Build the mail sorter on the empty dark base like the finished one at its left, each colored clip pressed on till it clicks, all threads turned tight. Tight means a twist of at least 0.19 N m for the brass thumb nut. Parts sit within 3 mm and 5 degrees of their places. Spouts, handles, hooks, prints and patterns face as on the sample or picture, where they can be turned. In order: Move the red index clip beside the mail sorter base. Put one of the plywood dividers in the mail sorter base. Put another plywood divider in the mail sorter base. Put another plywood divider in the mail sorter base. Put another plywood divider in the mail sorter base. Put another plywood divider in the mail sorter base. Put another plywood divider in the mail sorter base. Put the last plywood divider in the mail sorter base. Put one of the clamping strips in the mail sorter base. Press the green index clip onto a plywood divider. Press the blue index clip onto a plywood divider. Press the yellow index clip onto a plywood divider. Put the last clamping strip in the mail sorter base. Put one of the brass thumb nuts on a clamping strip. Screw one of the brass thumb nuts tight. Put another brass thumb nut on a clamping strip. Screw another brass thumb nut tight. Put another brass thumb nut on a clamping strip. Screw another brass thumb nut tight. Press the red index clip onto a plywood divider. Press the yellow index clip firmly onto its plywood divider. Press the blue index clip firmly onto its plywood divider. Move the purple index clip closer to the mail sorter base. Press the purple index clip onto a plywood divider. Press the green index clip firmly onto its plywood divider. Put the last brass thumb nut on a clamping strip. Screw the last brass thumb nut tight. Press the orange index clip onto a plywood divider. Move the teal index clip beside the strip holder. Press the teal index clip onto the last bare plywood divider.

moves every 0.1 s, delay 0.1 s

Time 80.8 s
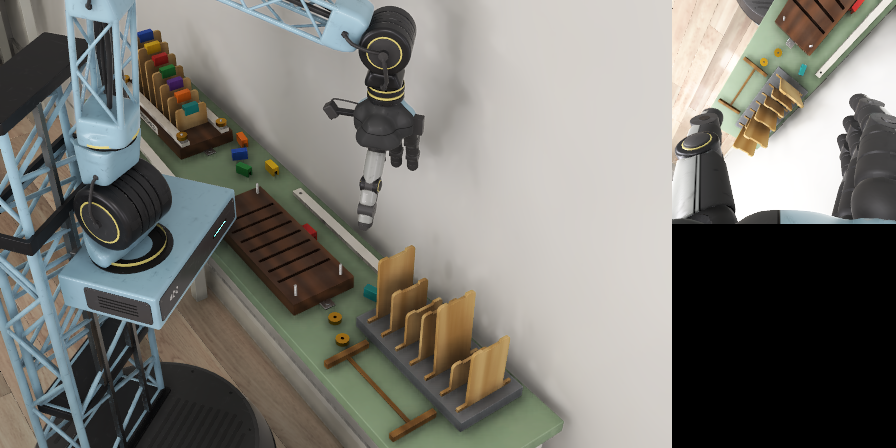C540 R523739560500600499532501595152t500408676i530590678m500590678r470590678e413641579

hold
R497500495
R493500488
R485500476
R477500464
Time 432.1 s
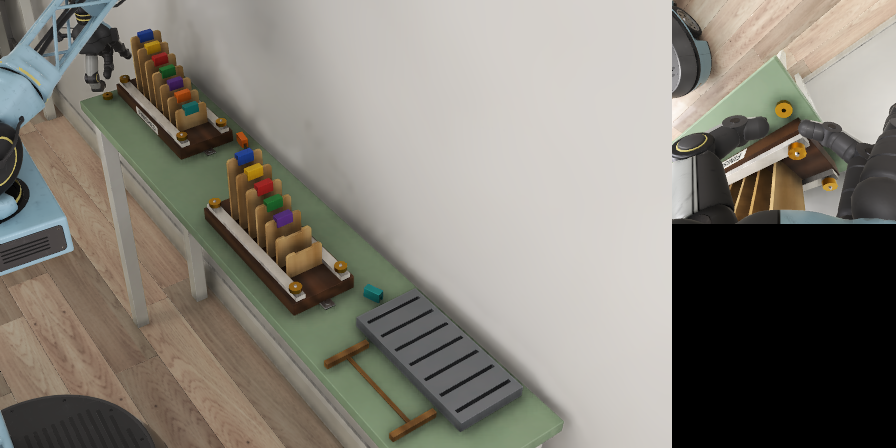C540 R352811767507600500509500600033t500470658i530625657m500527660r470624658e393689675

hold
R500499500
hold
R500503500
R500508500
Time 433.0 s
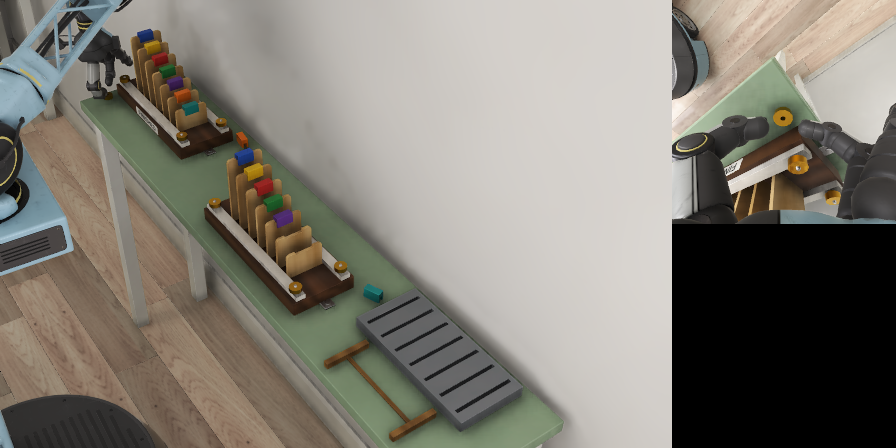C540 R352817767507600500509499600033t500470658i530625657m500527660r470624658e393693676

R499512500m500495500
Rm500495500
R501501500t500497500m500495500
Rt500498500i500499501m500498499
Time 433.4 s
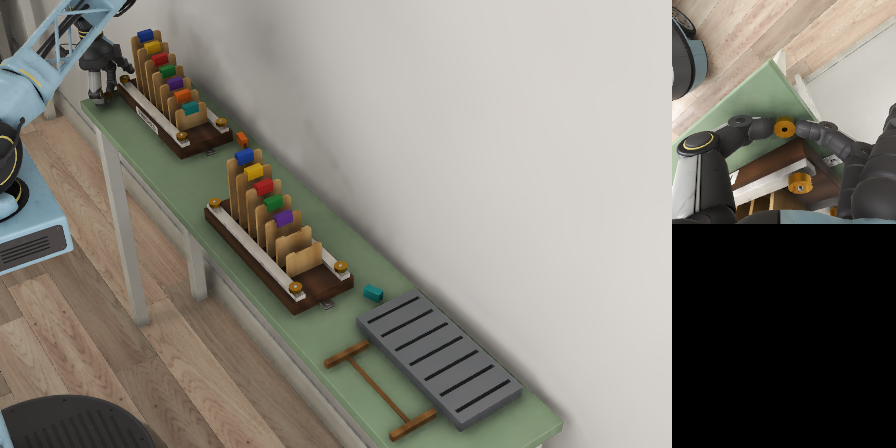C540 R352822767508600500509499600023t500476658i530625657m500522660r470624658e393697677

Rt500501498i500496504m500495497r500498502
Rt500505497i500493506m500494496r500493506
Ri500492507r500490508
Rt500506498i500490508m500493497r500490508
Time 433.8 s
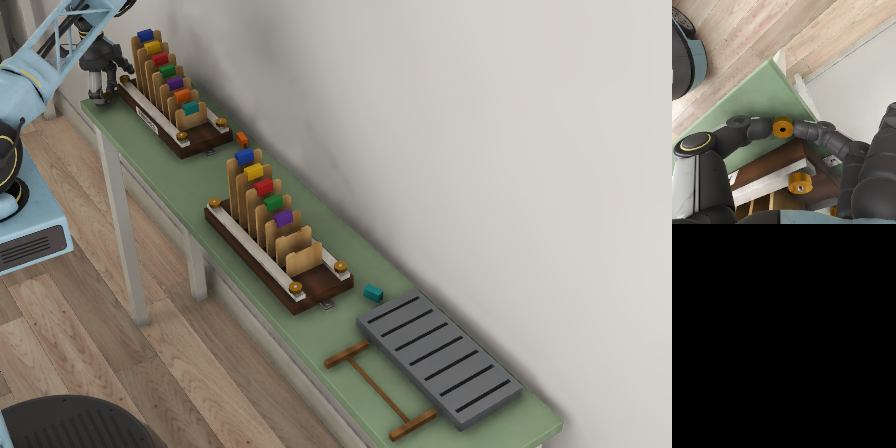C540 R352822767508600500509499600021t500475657i530620662m500520659r470620661e393697677

Rt500505499i500492506m500493498r500492506
R500496500i500493505r500492505
R500490500
R500484498i500497502m500491497r500495503
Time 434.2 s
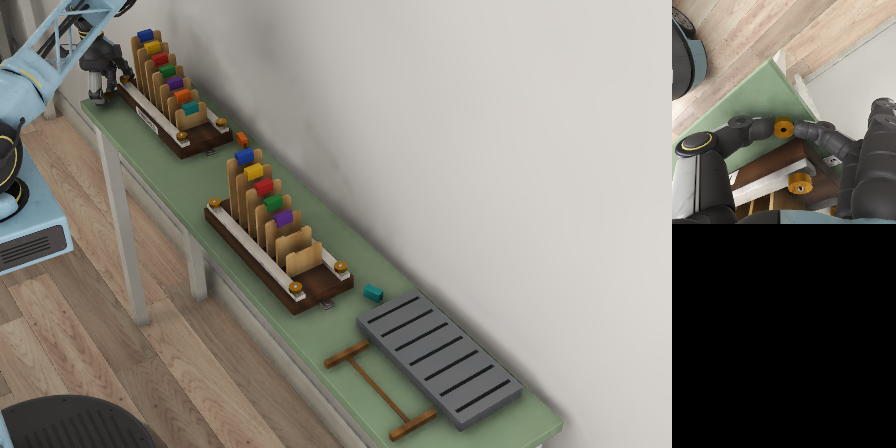C540 R352821767508600500509499600020t500476657i530610669m500520660r470609669e393696677

R501480495t500505498i500497502r500493504
R503473490
R504464483e512471484
R506456478r500496502e515464479
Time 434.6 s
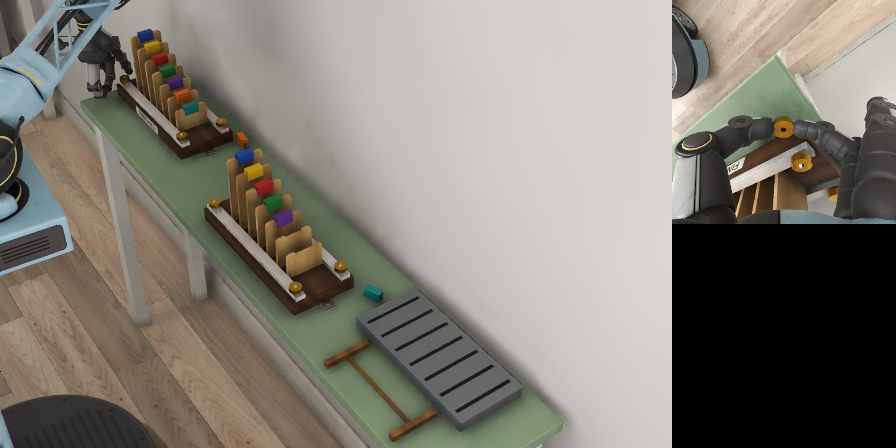C540 R353812764508600501509499600020t500476657i530607671m500520660r470602673e395687673

R506452474e515461476
R506451474
R506451473r500497501
R507450474
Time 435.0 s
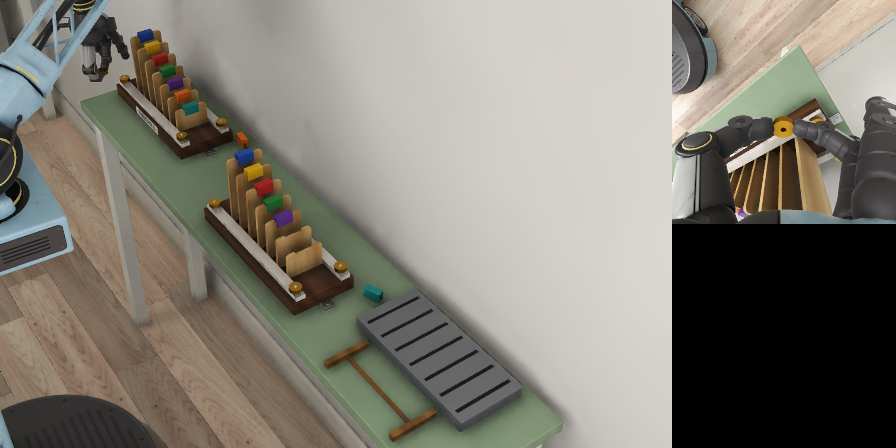C540 R355795755508600501509498600020t500476657i530607671m500520660r470599675e400674665

R507450474e510464470
R506451474m500491496r500497501e510467470
R506454475e508470471
R508462477499501500500
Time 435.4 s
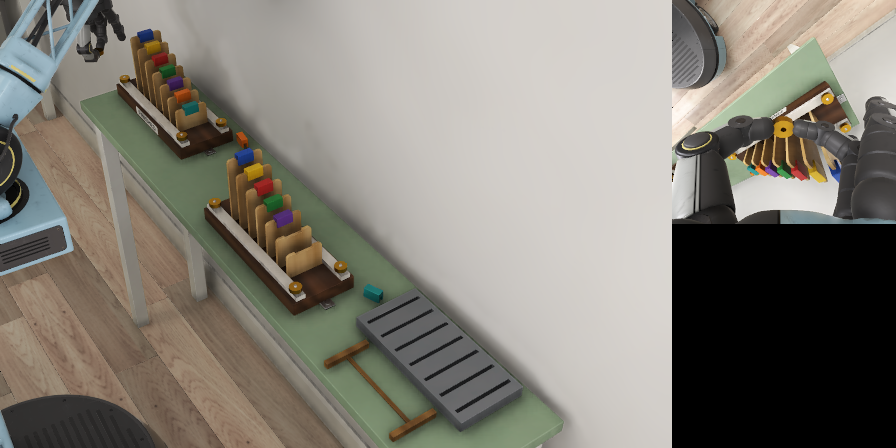C540 R358776745508600501509498600020t500476657i530607671m500520660r470596676e403658653

R512477478499504500500
R521493477499508500500
R530505473499511501500
R538512469499514501500e518491475
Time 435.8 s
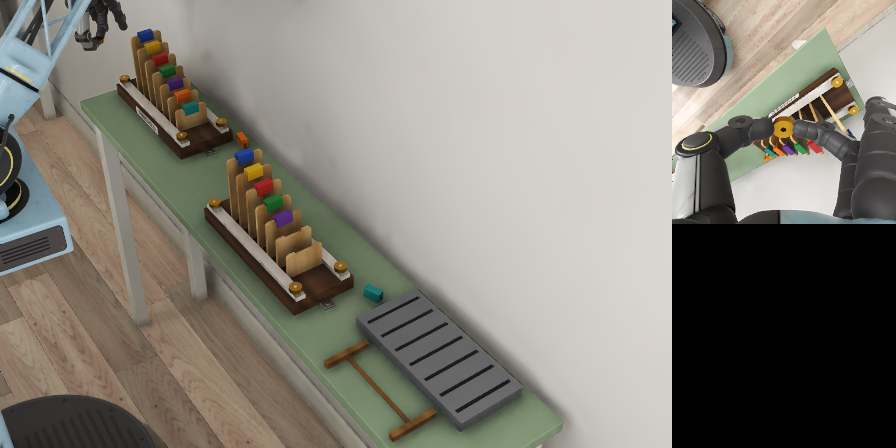C540 R364766734508600500516498599020t500476657i530607671m500520660r470594676e407647640

R541516466499516500500e519492474
R542516466500517500500e517491474
R541515466500516500500e514490474
R542515465500516500500e513491475
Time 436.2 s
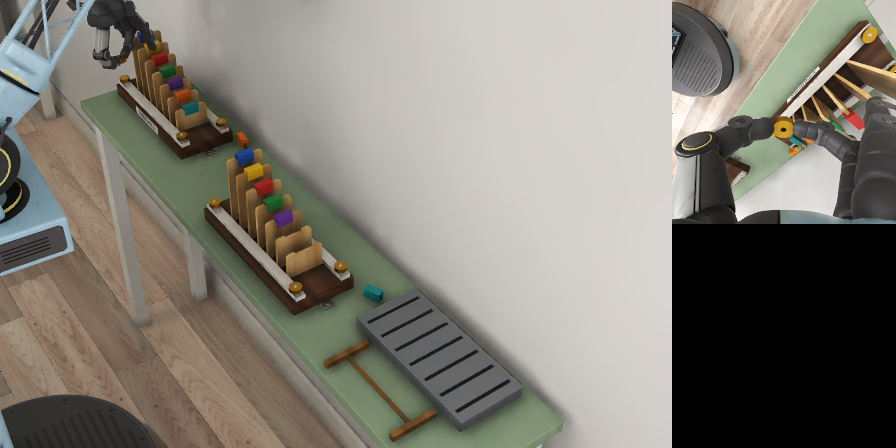C540 R381772721508600499538498593020t500476657i530607671m500520660r470594676e414643629

R542516466499516500500e512493476
R541516466499517500500e512494476
R541516466500517500500e512495477
R542516466500516500500e511495477
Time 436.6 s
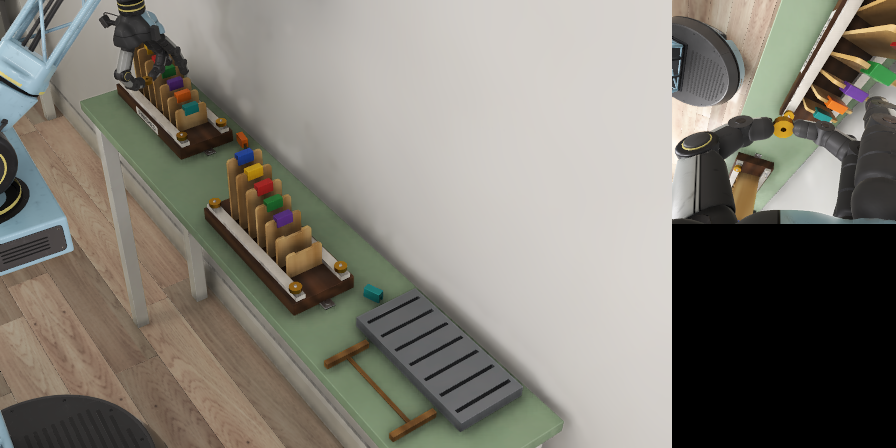C540 R397779706507600497558499581020t500476657i530607671m500520660r470594676e419640619

R542515466500516500500e510496478
R541516465500516500500e510497478
R541515466500516499500e511498479
R541516465500516499500
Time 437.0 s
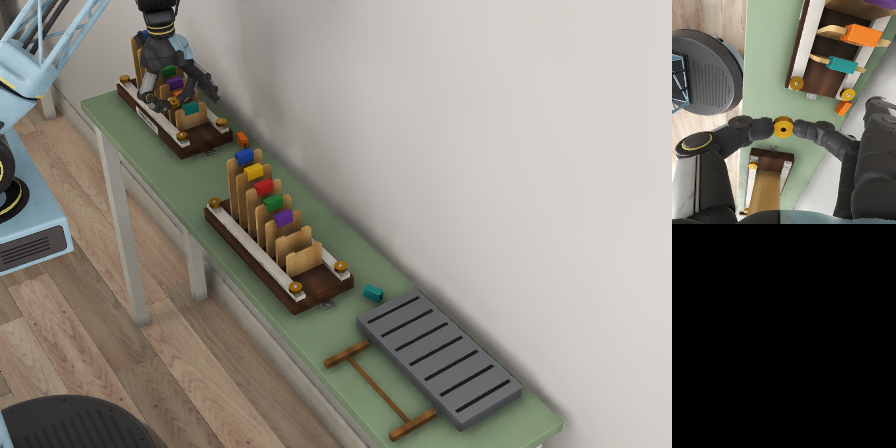C540 R414785692506600496575499566020t500476657i530607671m500520660r470594676e424639609

R541516466500516500500
R541516466500516500500
R542515465499516500500e513504481
R542515466500516499500e514505481
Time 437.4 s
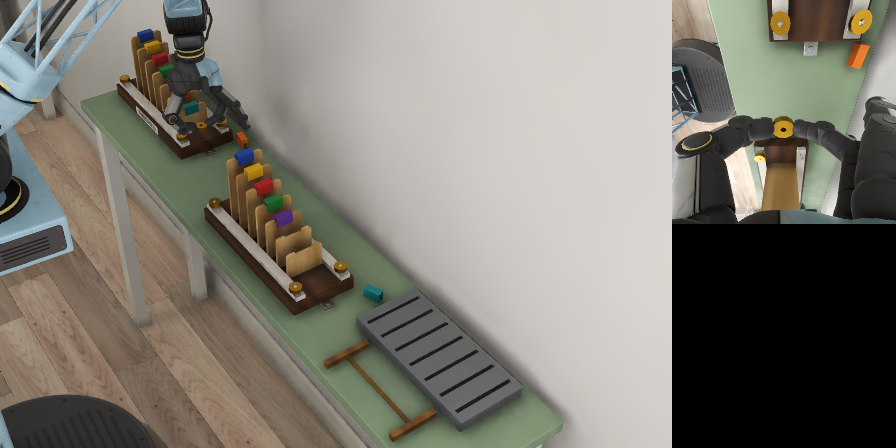C540 R429791680505600495587499549020t500476657i530607671m500520660r470594676e427639604

R541516466500517499500e514506481
R541516466500517500500
R541516466500516500500
R539514468500514499500
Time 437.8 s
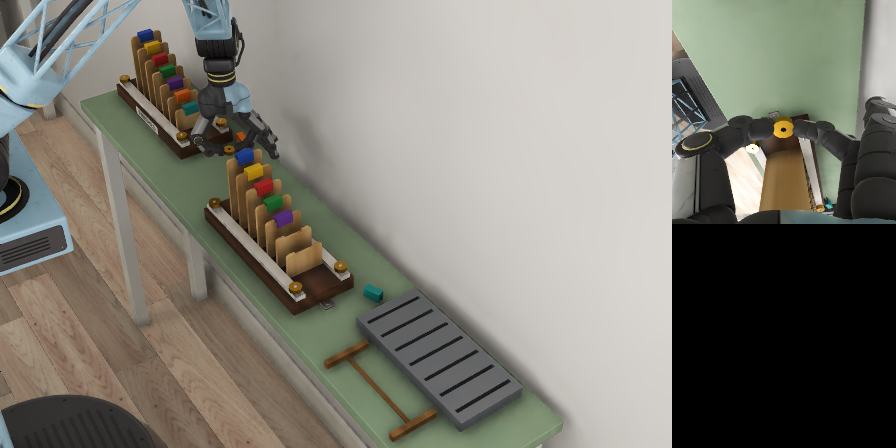C540 R448799664503600494597499525020t500476657i530607671m500520660r470594676e434642594

R532512473500512499500
R521511482500509500500
R511511491500505500500e508508497
R504509497e505506501
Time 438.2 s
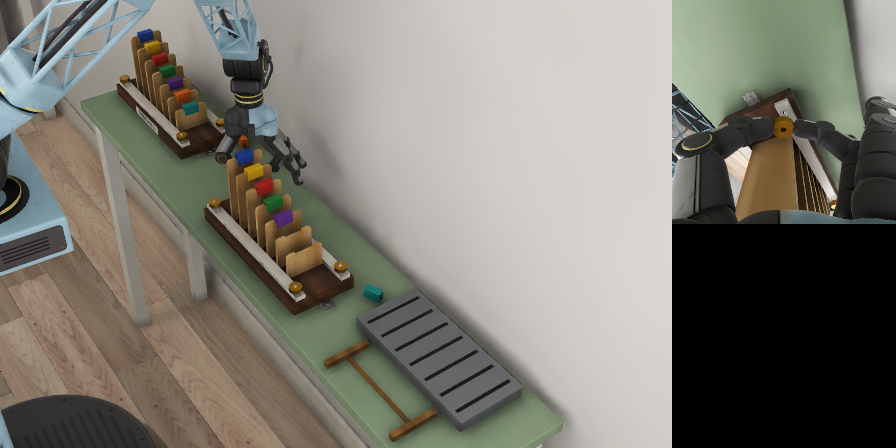C540 R459803655502600494599499510020t500476657i530607671m500520660r470594676e437644590

Re502503502
R499501500
hold
hold
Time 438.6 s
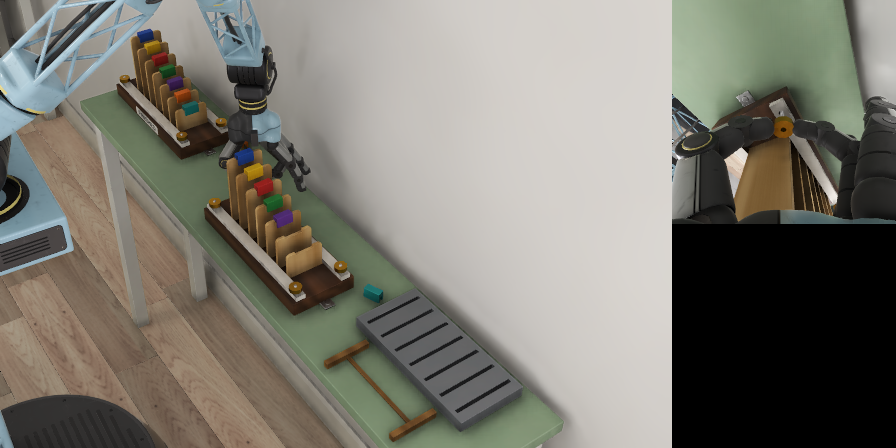C540 R460806654502600493600499509020t500476657i530607671m500520660r470594676e439646590

R500502500
R499505499
R499509499
R499510500
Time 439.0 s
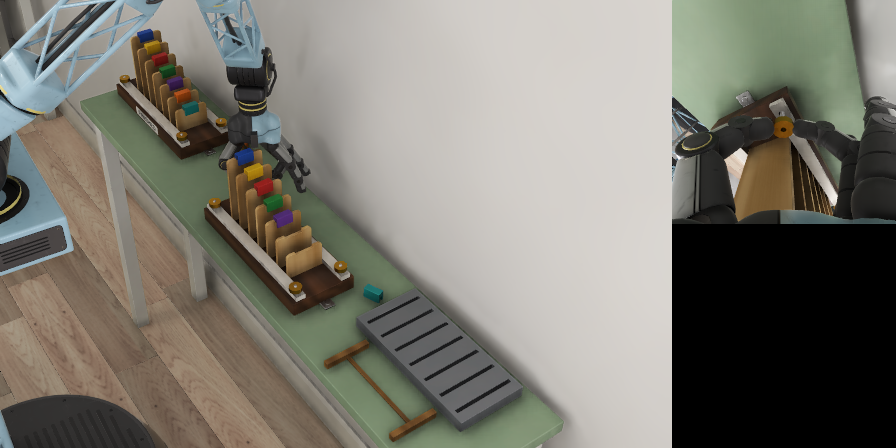C540 R460807654502600493600499509020t500476657i530607671m500520660r470594676e439647591

R500511500
R500511500
R500506500
R500502499t500504499m500491495
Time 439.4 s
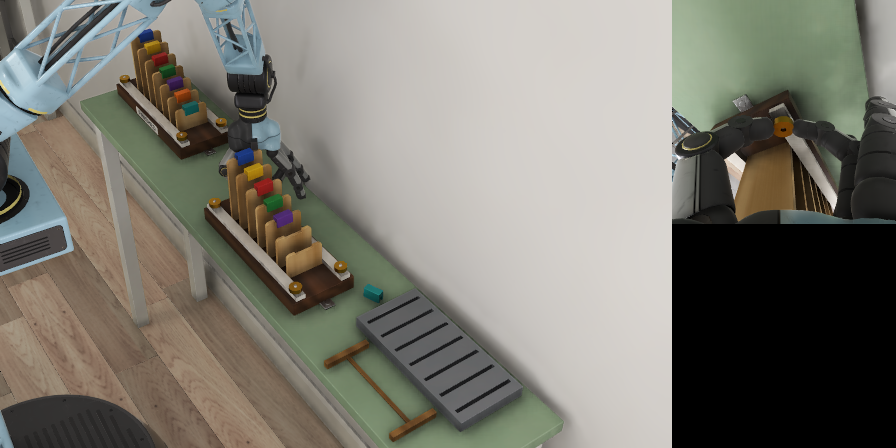C540 R460811654502600493600499509019t500476657i530607671m500519659r470594676e440649593

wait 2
Rt500503499m500494497
Rt500501500m500498500
Rt500499500m500500501
hold
Rt500499500m500501500
Rt500499500
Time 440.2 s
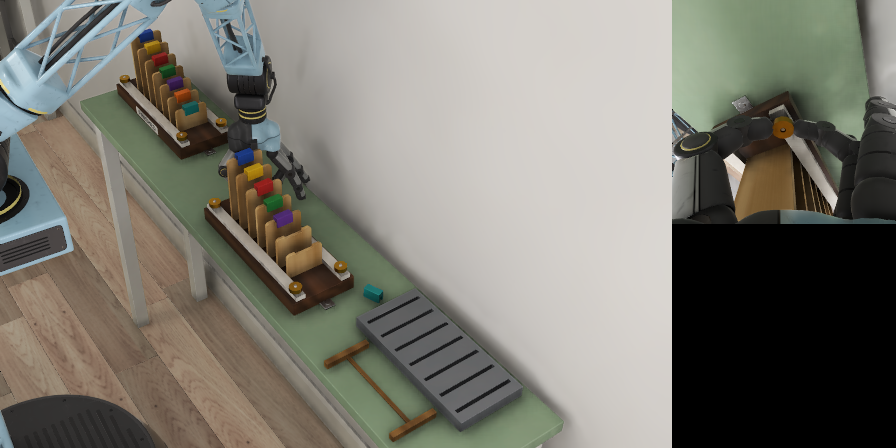C540 R460811654502600493600498509022t500475657i530607671m500520660r470594676e440649593

Rt500497500m500503500
Rt500495500m500504499
Rm500504500
Rt500498500i500507495m500503500r500511494
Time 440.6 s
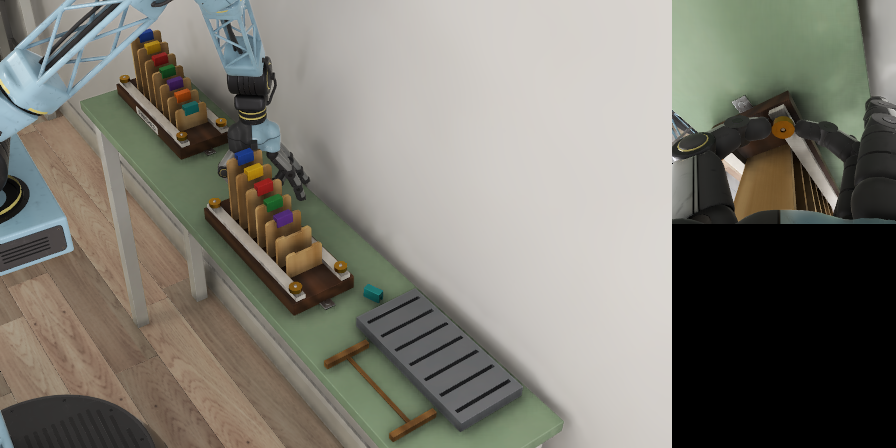C540 R460812654502600493600499509029t500471657i530607671m500524659r470594676e440649593

R500499500t500500501i500510493r500517491
R500493500t500498501i500513490m500505501r500517491
R500487500500499500500t500494501m500508501r500516490
R500487501499495500500t500491504i500505495m500511504r500514489
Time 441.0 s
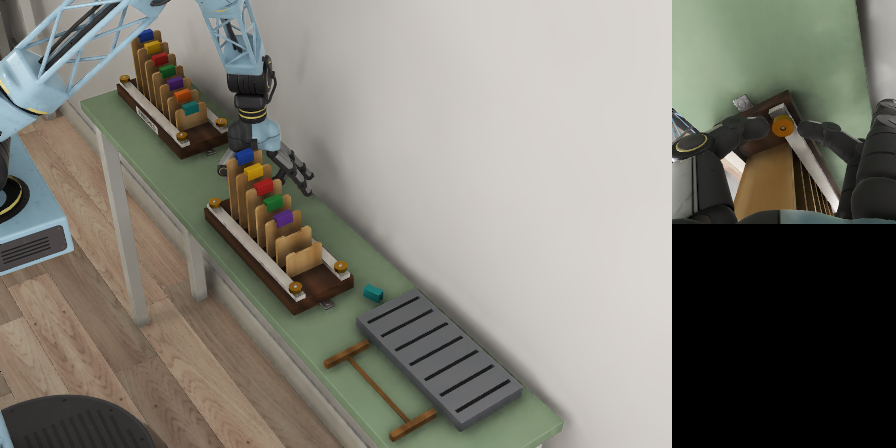C540 R460809654502600493600498509036t500469658i530617663m500529660r470613667e439647592

R500491502499490501500t500488509i500505496m500512509r500511491e502500492
R500497502498486502500t500489512m500510512r500507494
R500499501498483503500t500488515i500504497m500506512r500504497
R499501502498481503500i500505496m500507510
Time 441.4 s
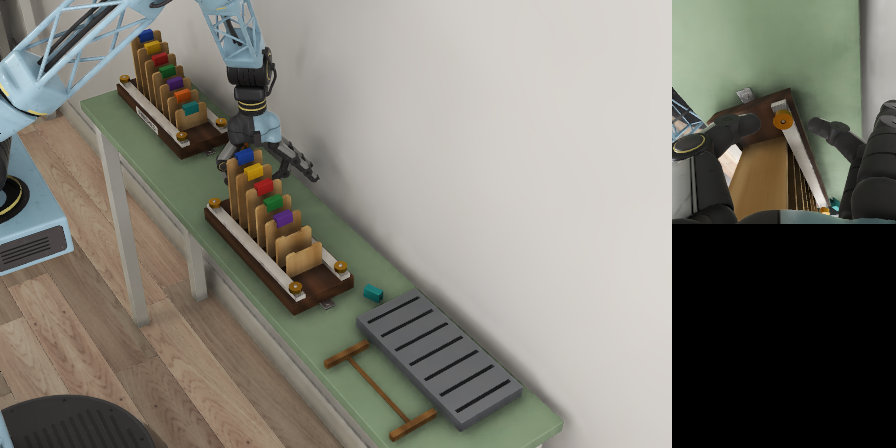C540 R460807654501600491596501527063t500456670i530621660m500542672r470624657e441648590

R499501503498481503500i500504496
R500501502497481503500
R500501502497482503500i500503497e509510497
R499501502498482503500i500504496
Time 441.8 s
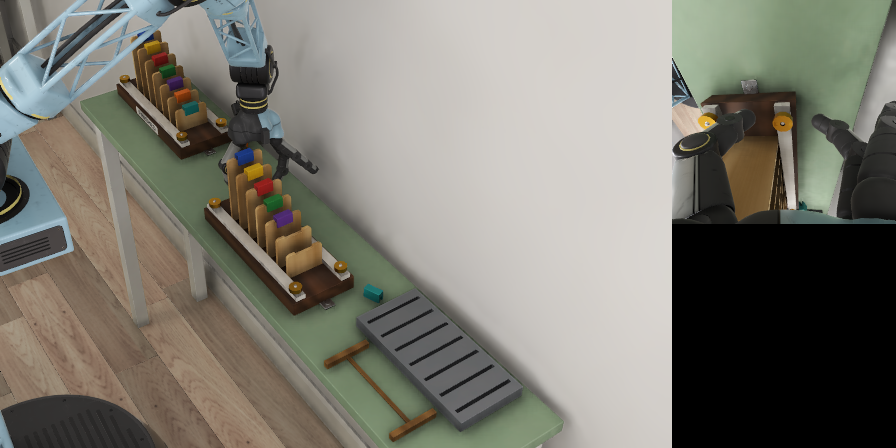C540 R460807655500599488585506552074t500450677i530621660m500547678r470625657e444652589

R499501502498481502500
R499500503498481502500
R499501503498481502500
R500501502498482503500i500505496e507509499
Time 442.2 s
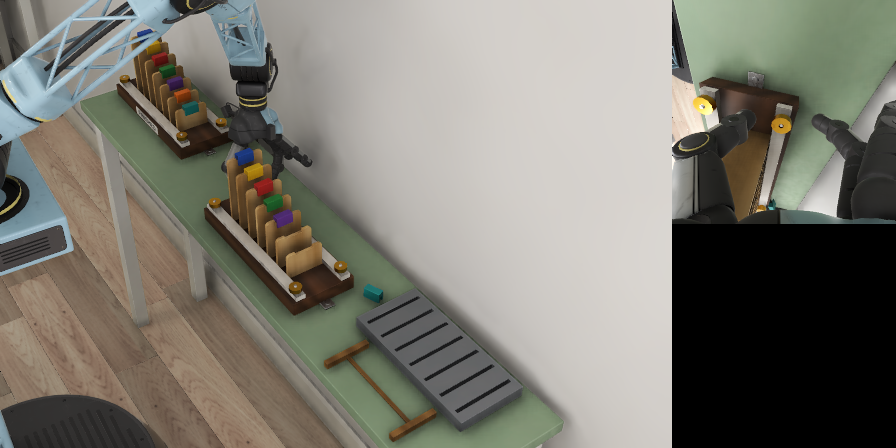C540 R459807656500599485571510570073t500451676i530621660m500547678r470625657e446654589

R499501501497482503500
R499501502497481503500i500503497
R499501503498481502500
R499501503498481502500e505508500
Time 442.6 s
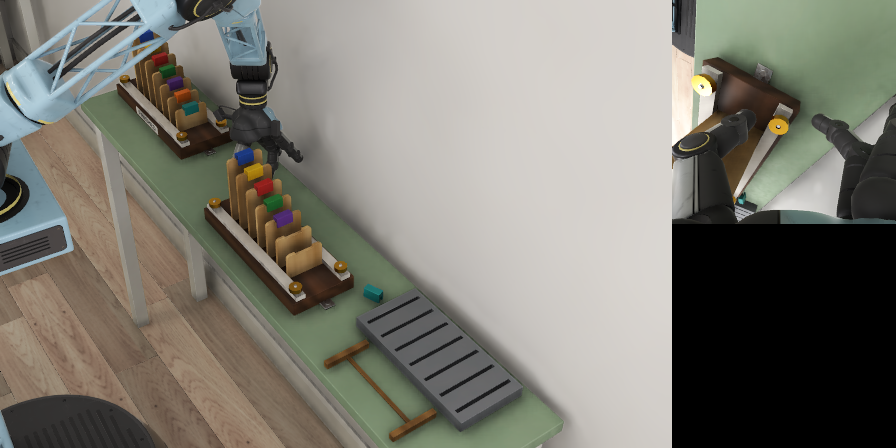C540 R459808657501598481546516587072t500451676i530625657m500547678r470625657e448658589

R499501502498482503500
R500501502498482503500
R500500502498481503500
R498501502497481502500
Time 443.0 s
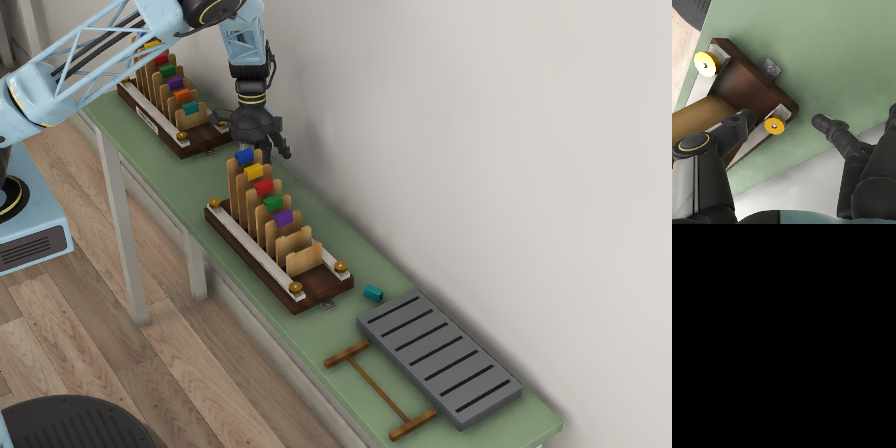C540 R459808658503598479520520596072t500451676i530625656m500547678r470625657e450661589

R499502502497481502500
R499501502498482502500
R499500502498482503500e504506500
R499500501498482503500
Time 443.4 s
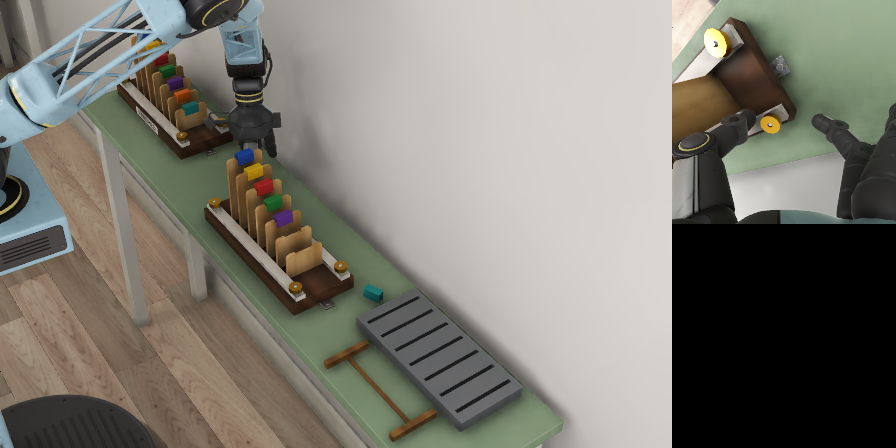C540 R459808658505597476494524597072t500451676i530625656m500547678r470625657e451663591

R499502502498483502500
R499503501498488501500
R499503501499493501500
hold
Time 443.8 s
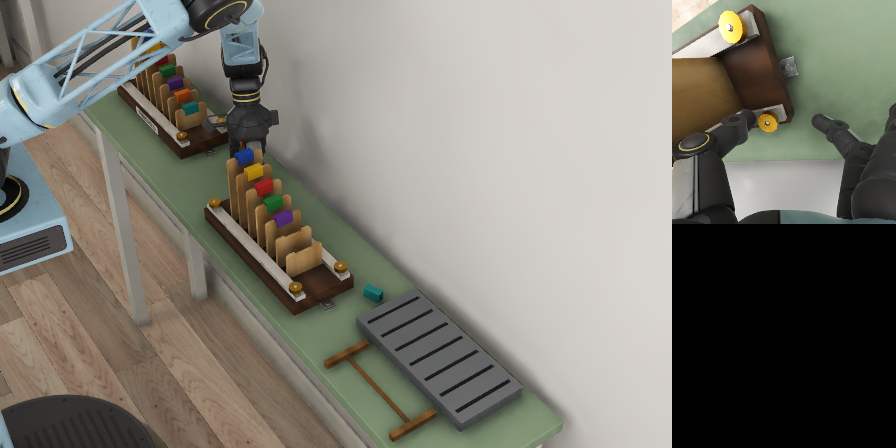C540 R458809659507597475476526593072t500451676i530625656m500547678r470625657e452664592

hold
hold
R498500503
R497499506500500499500
R492499506e499501505
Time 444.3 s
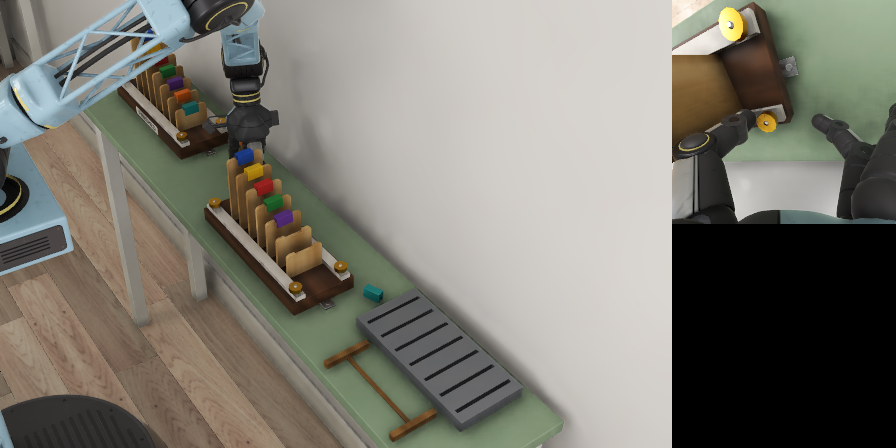C540 R458810660507597475475526593072t500451676i530625656m500547678r470625657e452665592

R488499504
R484500507
R483500513t500503499
R488500520t500504499
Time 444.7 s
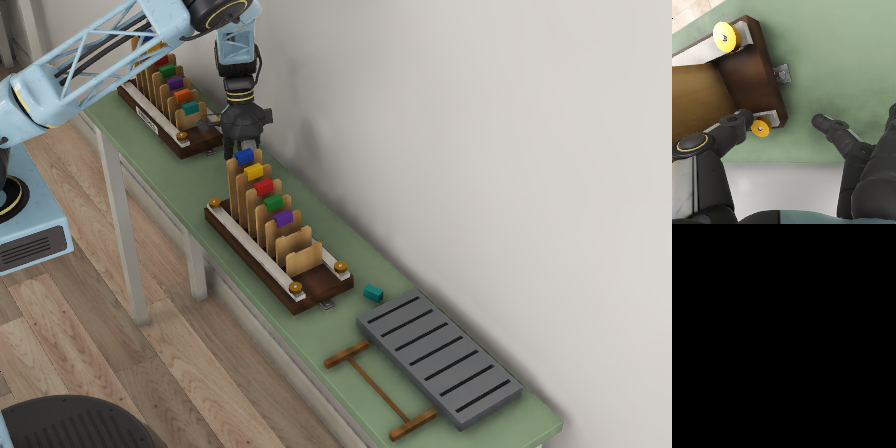C540 R455809661508597475476526593076t500448676i530625656m500547678r470625657e451664594

R498500523t500506499
R509500521
R518500516t500505500e505512505
R525500507t500503500
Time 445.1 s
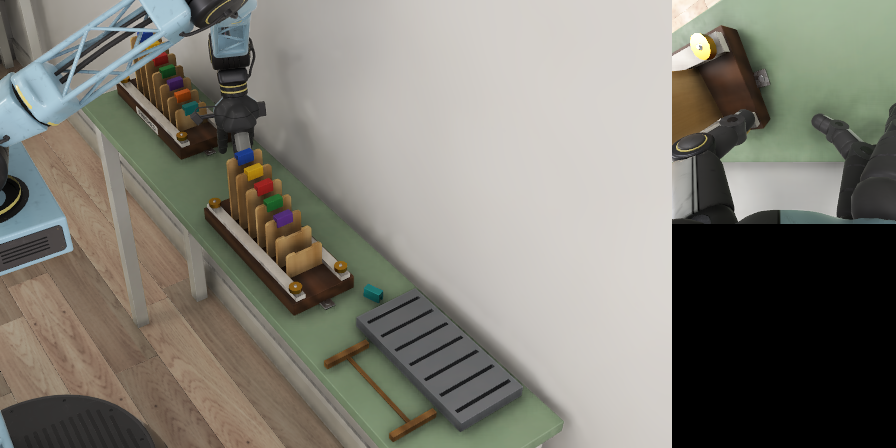C540 R451809669508596475477526594072t500451675i530625656m500547678r470625657e450666601

R524501497
R519500488t500497501
R512500481t500494501
R503501476t500491501
